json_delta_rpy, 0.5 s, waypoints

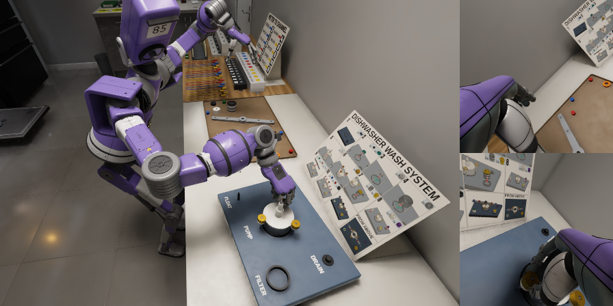R 590 -327 104, 0 0 -100, 69 -73 0, 11, tips 9 31 123, 24 60 125, 6 55 123, -10 43 55. L 418 238 334, 0 0 -100, -100 0 0, 96, tips 15 12 123, 21 -106 124, 4 -106 125, -13 -107 122. Base. Camera 482 -821 730, -8 74 -66, 99 10 -1

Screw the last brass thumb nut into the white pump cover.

{"right": {"position": {"x": 0.5, "y": 4.3, "z": 0.1}, "rotation": {"roll": -0.2, "pitch": 0.1, "yaw": 2.5}, "grip": 0.13, "thumb": {"thumb_x": 0.4, "thumb_y": -0.8, "thumb_z": -0.1}, "index": {"index_x": -0.5, "index_y": 1.8, "index_z": 0.0}, "middle": {"middle_x": 0.2, "middle_y": 1.5, "middle_z": 0.1}, "ring": {"ring_x": 0.0, "ring_y": -0.8, "ring_z": 0.7}}, "left": {"position": {"x": 1.0, "y": 0.4, "z": -0.5}, "rotation": {"roll": 0.0, "pitch": 0.1, "yaw": 0.0}}, "base": {"forward": 0.1, "left": 0.1, "turn_left": 0.0}}
